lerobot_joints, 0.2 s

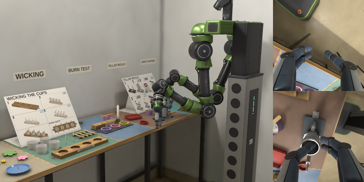R joints -53 15 110 -18 -92 -153, 399 150 891, -6 -1 -100, -94 -35 6, 11, tips 0 -15 145, 12 14 146, -12 13 146. L joints 54 -14 138 -38 -104 -127, 193 485 871, 1 0 -100, -54 84 0, 33, tips 0 25 146, 12 -25 147, -12 -24 147. Torso joints 566. Base. Camera -991 1893 1426, 68 -71 -19, -72 -70 0
{"right_j1.pos": -52.8, "right_j2.pos": 14.9, "right_j3.pos": 109.6, "right_j4.pos": -18.5, "right_j5.pos": -92.0, "right_j6.pos": -153.4, "right_grip.pos": 9, "right_thumb_x.pos": 0.0, "right_thumb_y.pos": -14.9, "right_thumb_z.pos": 145.1, "right_index_x.pos": 11.5, "right_index_y.pos": 13.7, "right_index_z.pos": 146.3, "right_middle_x.pos": -11.5, "right_middle_y.pos": 13.5, "right_middle_z.pos": 146.0, "left_j1.pos": 54.0, "left_j2.pos": -13.7, "left_j3.pos": 137.7, "left_j4.pos": -37.8, "left_j5.pos": -103.7, "left_j6.pos": -127.0, "left_grip.pos": 26, "left_thumb_x.pos": 0.0, "left_thumb_y.pos": 25.4, "left_thumb_z.pos": 145.6, "left_index_x.pos": 11.5, "left_index_y.pos": -24.7, "left_index_z.pos": 146.9, "left_middle_x.pos": -11.5, "left_middle_y.pos": -24.3, "left_middle_z.pos": 146.6, "t1.pos": 566.0, "forward.pos": 0.0, "left.pos": 0.0, "turn_left.pos": 0.0}

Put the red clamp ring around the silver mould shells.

{"right_j1.pos": -52.8, "right_j2.pos": 15.5, "right_j3.pos": 110.6, "right_j4.pos": -18.5, "right_j5.pos": -93.5, "right_j6.pos": -153.9, "right_grip.pos": 18, "right_thumb_x.pos": 0.0, "right_thumb_y.pos": -23.9, "right_thumb_z.pos": 145.1, "right_index_x.pos": 11.5, "right_index_y.pos": 22.7, "right_index_z.pos": 146.2, "right_middle_x.pos": -11.5, "right_middle_y.pos": 23.5, "right_middle_z.pos": 146.1, "left_j1.pos": 54.0, "left_j2.pos": -13.7, "left_j3.pos": 137.7, "left_j4.pos": -37.8, "left_j5.pos": -103.7, "left_j6.pos": -127.0, "left_grip.pos": 26, "left_thumb_x.pos": 0.0, "left_thumb_y.pos": 25.5, "left_thumb_z.pos": 145.3, "left_index_x.pos": 11.5, "left_index_y.pos": -25.0, "left_index_z.pos": 146.7, "left_middle_x.pos": -11.5, "left_middle_y.pos": -24.7, "left_middle_z.pos": 146.7, "t1.pos": 566.0, "forward.pos": 0.0, "left.pos": 0.0, "turn_left.pos": 0.0}
